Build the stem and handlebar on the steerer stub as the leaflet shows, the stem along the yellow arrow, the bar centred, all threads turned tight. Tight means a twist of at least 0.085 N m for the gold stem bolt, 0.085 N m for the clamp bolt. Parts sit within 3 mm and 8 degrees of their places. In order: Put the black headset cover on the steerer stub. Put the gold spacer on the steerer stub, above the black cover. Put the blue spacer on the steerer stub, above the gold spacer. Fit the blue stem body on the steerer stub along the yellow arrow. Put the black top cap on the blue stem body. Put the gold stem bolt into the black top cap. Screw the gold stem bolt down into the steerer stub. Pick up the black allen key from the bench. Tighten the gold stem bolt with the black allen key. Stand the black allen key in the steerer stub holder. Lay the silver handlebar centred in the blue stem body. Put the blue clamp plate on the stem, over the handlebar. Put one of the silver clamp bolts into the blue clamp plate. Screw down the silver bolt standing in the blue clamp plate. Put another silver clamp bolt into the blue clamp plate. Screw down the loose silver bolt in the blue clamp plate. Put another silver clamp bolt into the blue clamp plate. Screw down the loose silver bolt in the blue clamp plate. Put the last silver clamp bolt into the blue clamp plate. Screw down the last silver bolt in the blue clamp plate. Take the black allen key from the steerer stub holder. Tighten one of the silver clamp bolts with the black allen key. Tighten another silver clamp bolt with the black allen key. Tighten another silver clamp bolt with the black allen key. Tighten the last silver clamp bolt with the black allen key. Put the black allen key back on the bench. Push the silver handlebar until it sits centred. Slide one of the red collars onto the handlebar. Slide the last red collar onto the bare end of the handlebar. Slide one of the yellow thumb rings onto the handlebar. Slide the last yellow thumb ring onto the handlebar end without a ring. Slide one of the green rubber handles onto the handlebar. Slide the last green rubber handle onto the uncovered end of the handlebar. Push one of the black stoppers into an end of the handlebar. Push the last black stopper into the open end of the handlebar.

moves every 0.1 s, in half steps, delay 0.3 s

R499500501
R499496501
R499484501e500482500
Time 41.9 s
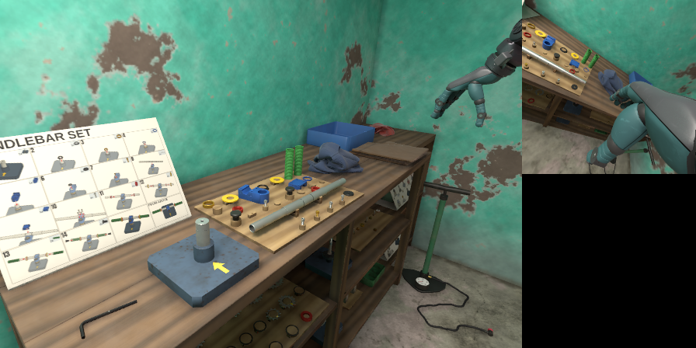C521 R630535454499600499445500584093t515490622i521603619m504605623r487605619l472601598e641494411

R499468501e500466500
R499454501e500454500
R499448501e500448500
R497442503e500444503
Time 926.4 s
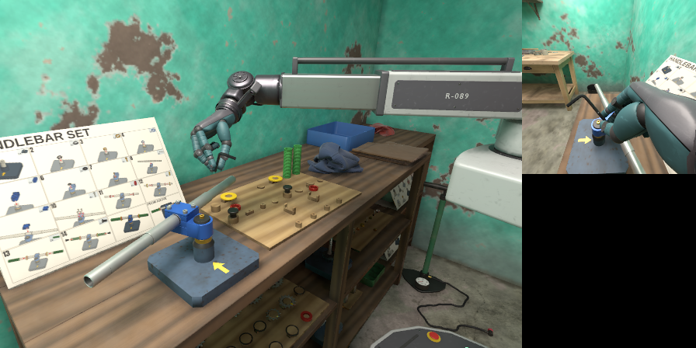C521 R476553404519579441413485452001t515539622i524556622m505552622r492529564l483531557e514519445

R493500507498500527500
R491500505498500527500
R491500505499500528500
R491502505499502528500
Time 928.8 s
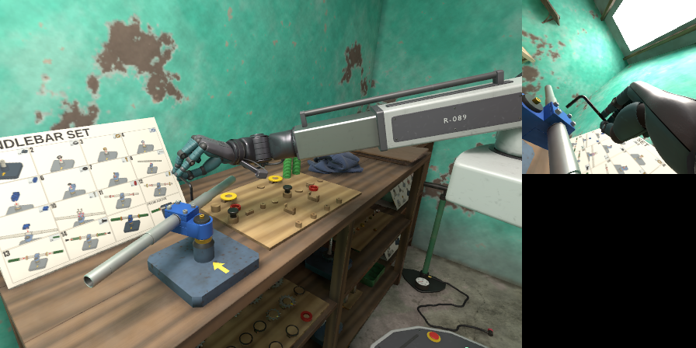C521 R456562410425551457470417454001t515538622i523556621m505552622r492529564l483531557e523551443

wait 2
R503502503497500500500
R504504502493498501500
R504502502
R503500503497498500500
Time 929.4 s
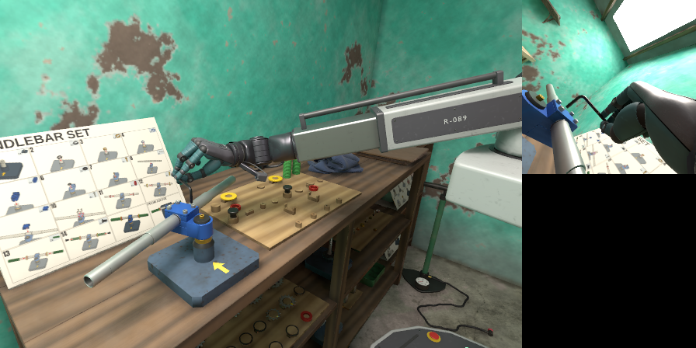C521 R456562409425551457470417454001t515538622i523556621m505552622r492529564l483531557e523552442

hold
hold
R499500501500498500500
R499502501500496500500
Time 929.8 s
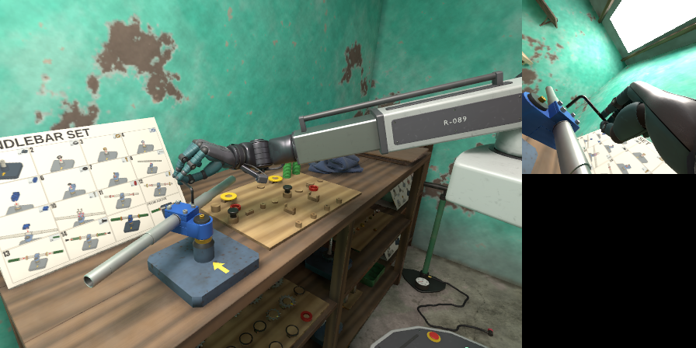C521 R456563409426549454471415456001t515538622i523556621m505552622r492529564l483531557e523553443

R499502501
R500502503500498500500
R499502501500496500500
R499502501500496500500
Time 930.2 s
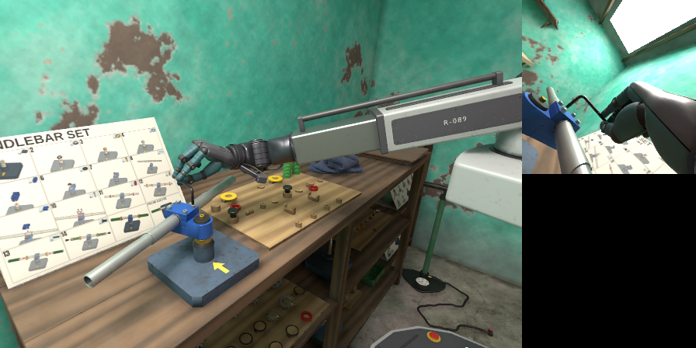C521 R456563409426549453471415456001t515538622i523556621m505552622r492529564l483531557e522554443

R503500503500502500500
R505500506500508500500
R503502503500502500500
R499502501499494499500
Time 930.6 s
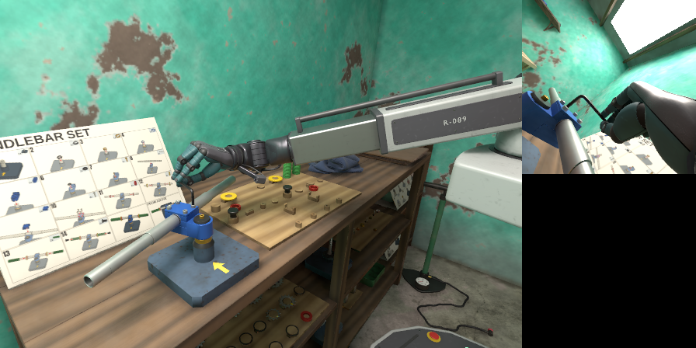C521 R456564409427549452472415455001t515538622i523556621m505552622r492529564l483531557e522554444

hold
R500500503499502501500
R503500503
hold
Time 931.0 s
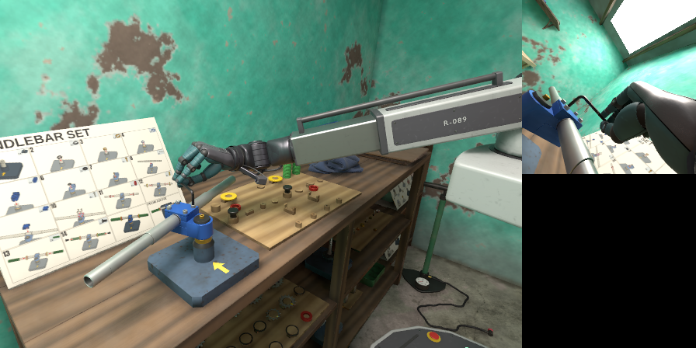C521 R456564409428550452472415455001t515538622i523556621m505552622r492529564l483531557e521554444

hold
hold
R498502504496500496500
R497504506492500494500
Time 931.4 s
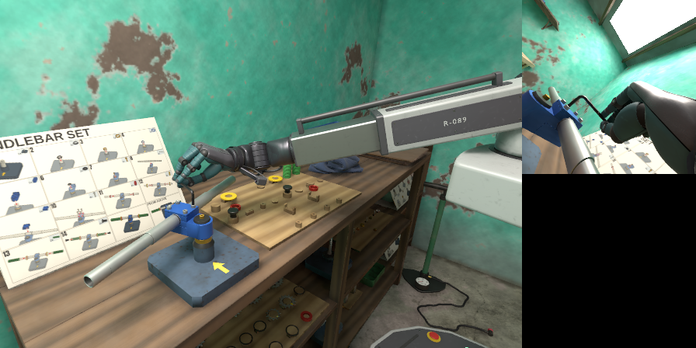C521 R456565409427549453472415456001t515538622i523556621m505552622r492529564l483531557e522555443

R498506507490500493500
R498508507490500493500
R498508507490500493500
R500506506490500493500
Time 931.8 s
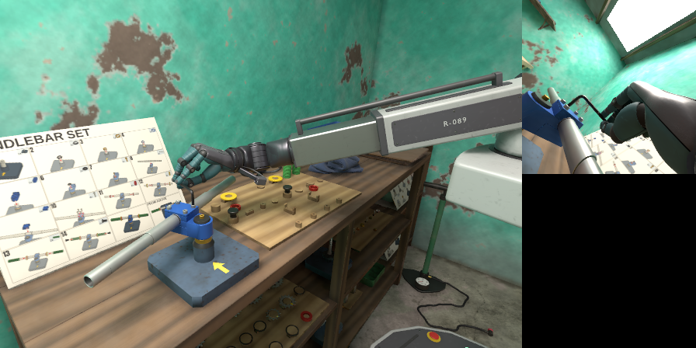C521 R456566409429550450468414460001t515538622i523556621m505552622r492529564l483531557e522556444

R498502504493500496500
R500500503t500510496m500494497l501500500
Rt500503499i500499500m500498499r500500499l501500500
Rt500499500i500501500m500501500r500500501l500500501
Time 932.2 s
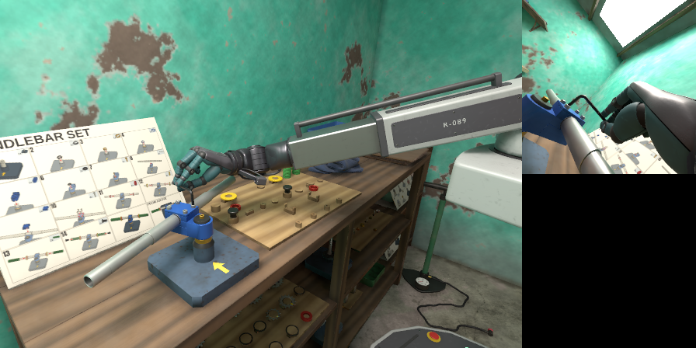C521 R455567410431550447464413465001t515538622i523556622m505552622r492529564l483531557e521558445

Rr499500500l500500501
Rt500499500i500501500m500501500r499500500
Rm500501500r500500499
Rt500497500i500503501m500503500
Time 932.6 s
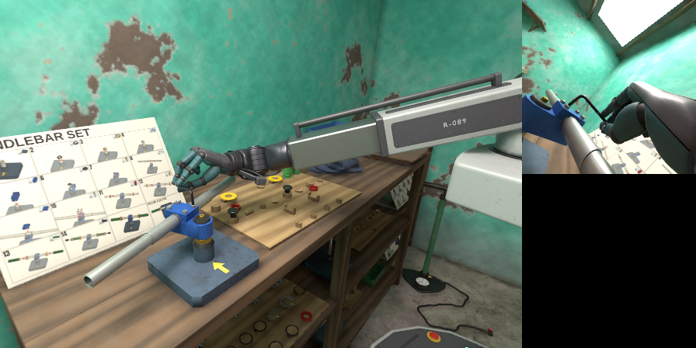C521 R455567410431550447464413466003t515537622i524557622m505554623r492529564l482531557e521558445

Rt500494500i500507501m500508500r500500503l501500503
Rt500494500i500508501m501510500r500501507l501500505
Ri500505500r499501505l500501509
Ri500501500r499503506l500501508
Rr499502505l500501504
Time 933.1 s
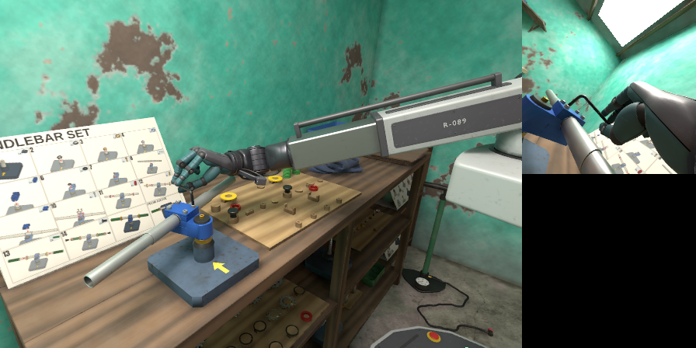C521 R455567410431550447464413466013t515533622i524562623m505559623r492529566l482530559e521558445

Rr500501503l500501502
Rr500500502l500501502
R501498504r500500502l500501502
R508494509r500500502l500501502
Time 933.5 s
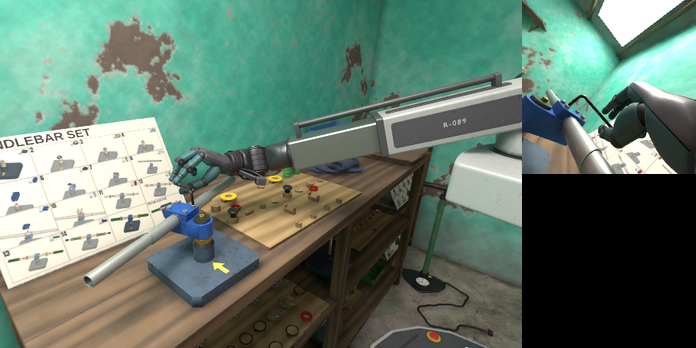C521 R455567410431550447464413466020t515530622i524565623m506565623r491531574l482531566e521558445

R515488513r500500502l500501502
R516486515
R516486515
R516488515l501500502
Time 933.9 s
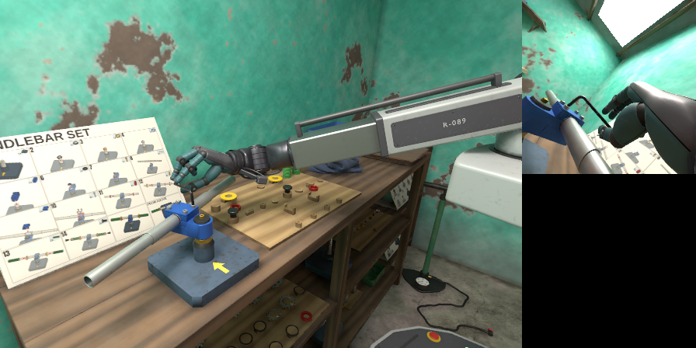C521 R457566411431550447464413466020t515530622i524565623m506565623r492531577l482532568e523557446

R515488513
R510492510
hold
hold
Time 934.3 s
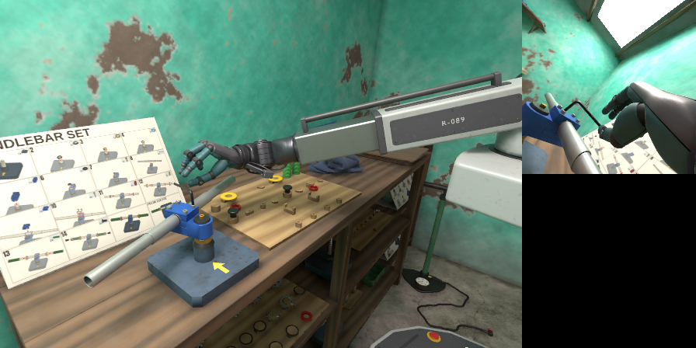C521 R461563414431550447464413466020t515530622i524565623m506565623r492531578l482533570e526554448

hold
R499498501504492493500t500501500i500499500m500499500
R494494500509484486500
R492492500513480479500
R492492497515480475500
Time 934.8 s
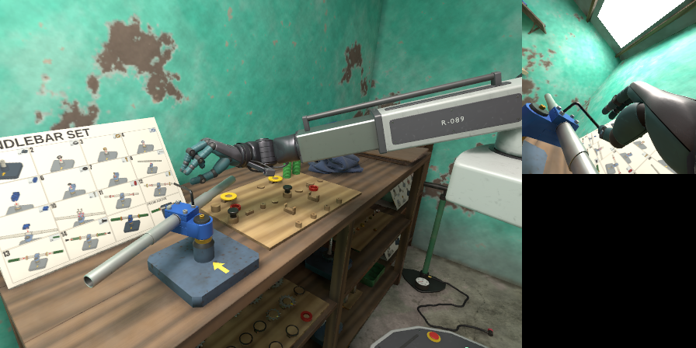C521 R461563414431550447464413466020t515530622i524565623m506565623r492531578l482532570e526554448

R492492497516482474500
R490492495518484472500
R490490495519488471500
R490490495522492471500
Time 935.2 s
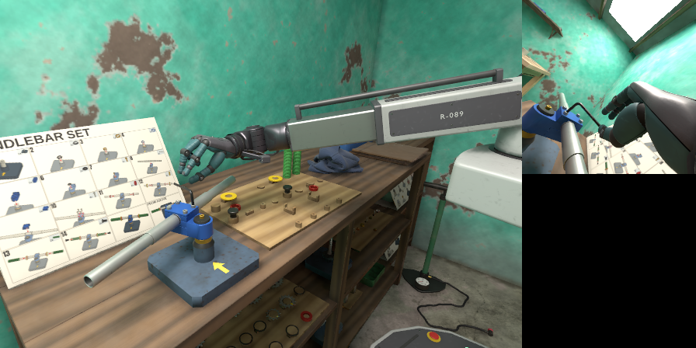C521 R460563413450566444457425451018t515531622i524564623m506564623r492531578l482532570e517543452

R492492494522494471500
R492492494524498472500
R492490494524502472500
R492492494525506474500
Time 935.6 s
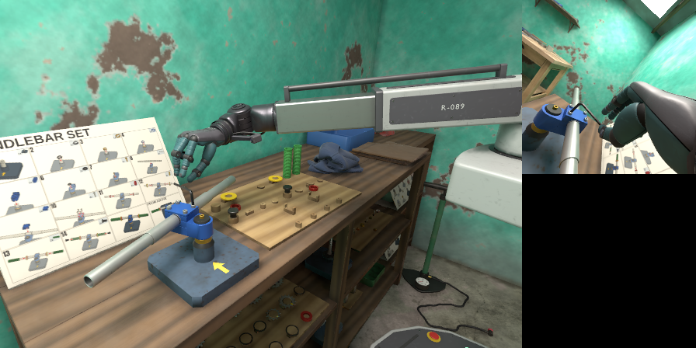C521 R458562411471583452447444436018t515531622i524564623m506564623r492531578l482532570e508531450

R492494494525510477500
R492494491525514480500
R493496493526516481500
R495498491526516481500
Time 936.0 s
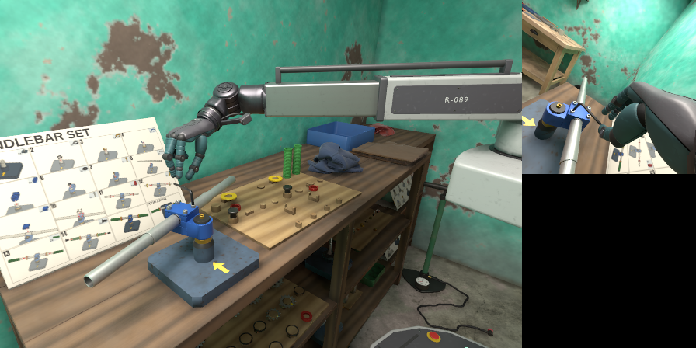C521 R457561410489594469436469430018t515531622i524564623m506564623r492531578l482532570e502520443

R495504494522514485500
R496508496515510489500
R497506500509504495500
hold
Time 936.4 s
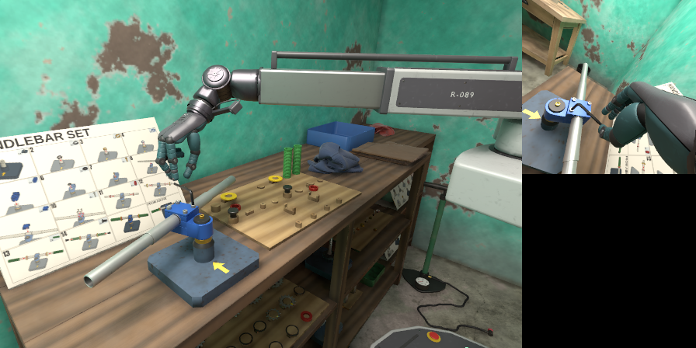C521 R456561409501599488425493434018t515531622i524564623m506564623r492531578l482532570e498513433

hold
R503498503500500500500
R501500501
R501510501
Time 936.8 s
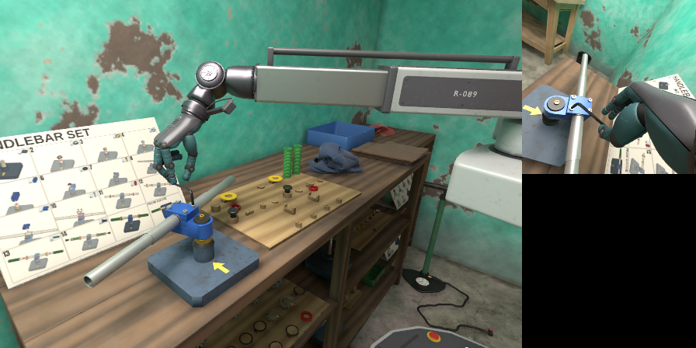C521 R455562408504600493423499436018t515531622i524564623m506564623r492531578l482532570e497512431

R501518501
R500518503
R500516503
hold
R501502501
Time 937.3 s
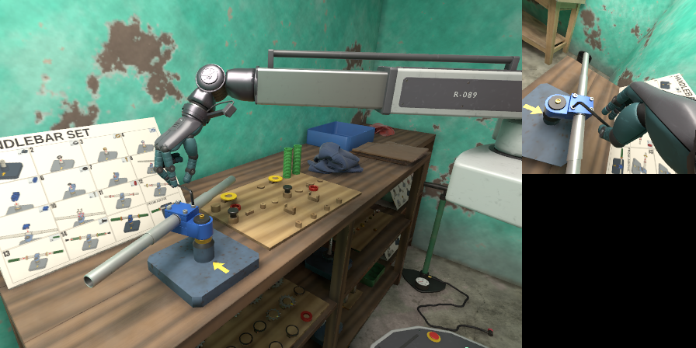C521 R455565408505600494423499436018t515531622i524564623m506564623r492531578l482532570e498515430

hold
hold
Rt500503500i500498500m500499500
Rt500506500i500495499m500495500
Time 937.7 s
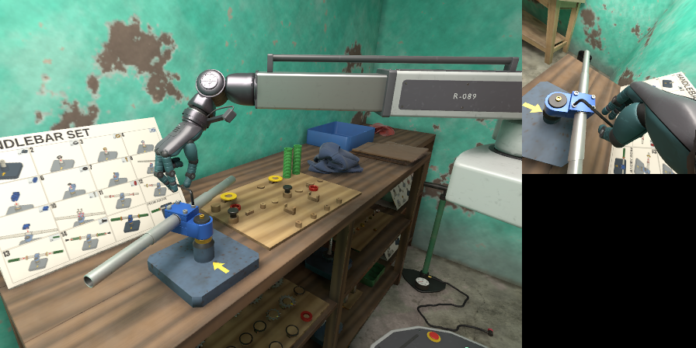C521 R455567408505600494423499436018t515531622i524564623m506564623r492531578l482532570e498516430

Ri500495499
Rt500505500i500496499m500495500
Rt500505500i500499500m500495500
Rt500505500m500495500
Rt500505499m500495500
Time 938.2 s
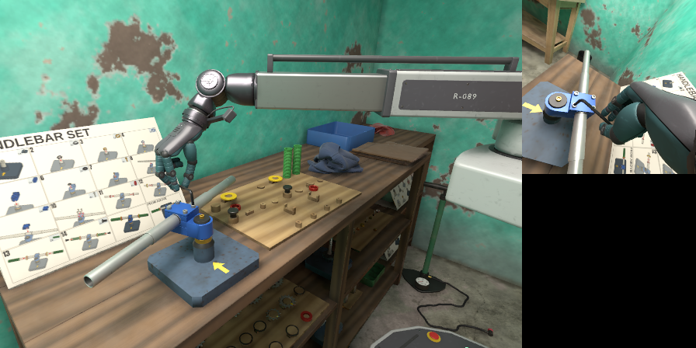C521 R455567408505600494423499436007t515537622i524559622m506559623r492531578l482532570e498516430

Rt500500499i500497499m500500499
Ri500496499m500500499
hold
Rt501504499i500506501m500498500
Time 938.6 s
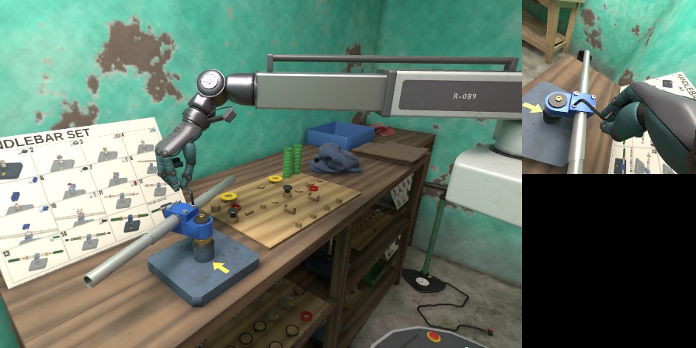C521 R455567408505600494423499436003t515539623i524558622m506556624r492531578l482532570e498516430

Rt501508497i499504501m500496499r500499497l501499498
Rm500497499r500499496l501499496
Rt500506498m500496498r500499496
Rt500505499r500499496l501499496
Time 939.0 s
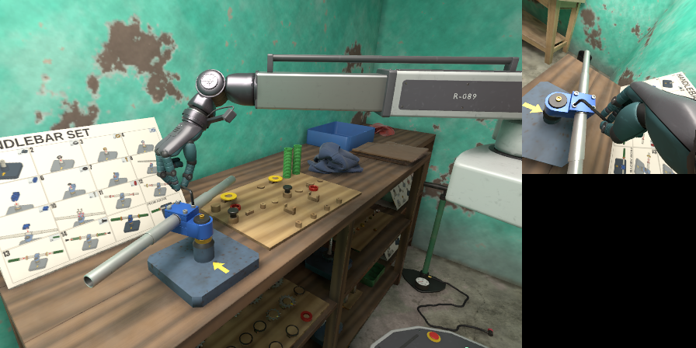C521 R455567408505600494423499436004t515539622i524559622m506556623r492531578l482532570e498516430

Rt500504499r500499496l501499496
Rr500499496
R500498503501500501500t501507498i500499500m500495498r500499496l501500498
R501496501504500504500t501511495i500496499m499492496r500499496l501500498
R504494499508500506500t501513494i500495499m499491496r500499496l501500497
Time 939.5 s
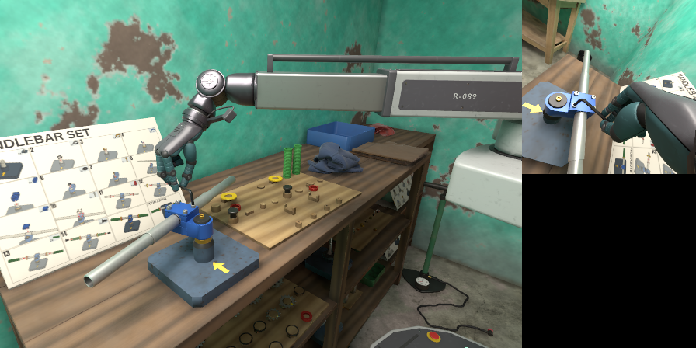C521 R455567408505600494423499436003t515540622i523561622m506556623r492530573l483531564e498516430

R504492499510500507500t501514495i500495499m499490496r500499496l501500497
R504492499510500507500t501513495r500500496
R506494500510500507500m499490495l500500498
R504492499510500507500r500500497
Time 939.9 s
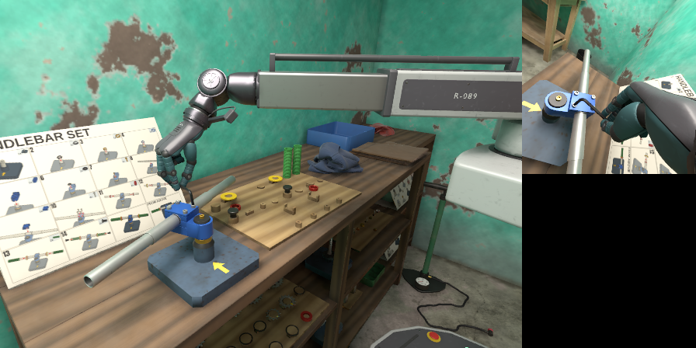C521 R456566408502600497423500436001t515541621i523558622m506556623r492529569l483530561e499515429

R503494500507500504500
Rr500500497l501501499
hold
hold
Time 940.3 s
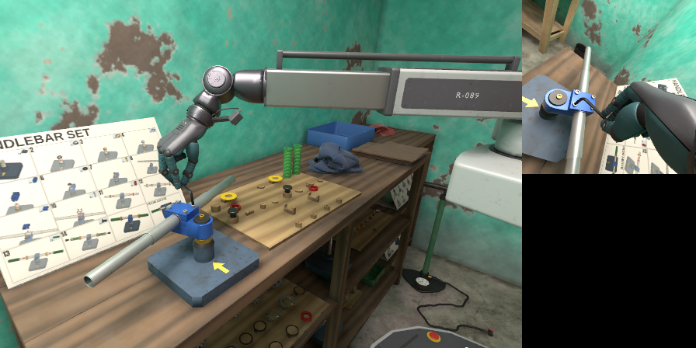C521 R456565407496600505423500436000t515541622i523558622m505556623r492528566l483530558e503513425

R505500506500514500500
R512500510500526500500
R515498510500530500500
R514498509500530500500
